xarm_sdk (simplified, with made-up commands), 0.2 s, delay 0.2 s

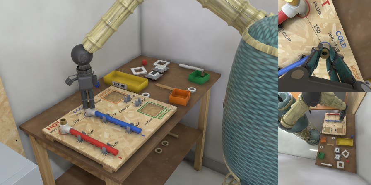R 777 79 96, 1 0 -100, 68 -73 0, 22. Base. Camera 10 809 739, 48 -72 -50, -84 -54 -3
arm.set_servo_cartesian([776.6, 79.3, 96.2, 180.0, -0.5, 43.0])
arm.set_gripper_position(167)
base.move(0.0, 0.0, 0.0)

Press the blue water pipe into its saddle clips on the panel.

arm.set_servo_cartesian([776.7, 78.1, 99.0, 180.0, -0.4, 43.0])
arm.set_gripper_position(267)
